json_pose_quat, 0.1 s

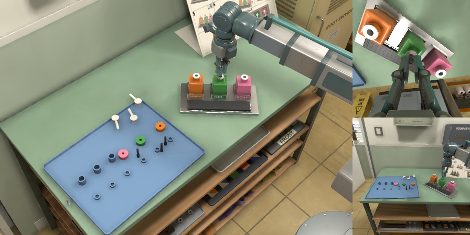R 665 134 131, 0 -1 -100, -14 -99 1, 8. Base. Camera -8 992 1184, 46 -44 -77, -68 -73 1
{"arm": {"position": [0.665, 0.134, 0.131], "rotation": [0.005, 0.997, -0.072, -0.001], "gripper": 0.008}, "base": [0.000, 0.000, 0.000]}

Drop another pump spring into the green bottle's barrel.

{"arm": {"position": [0.665, 0.134, 0.124], "gripper": 0.006}}
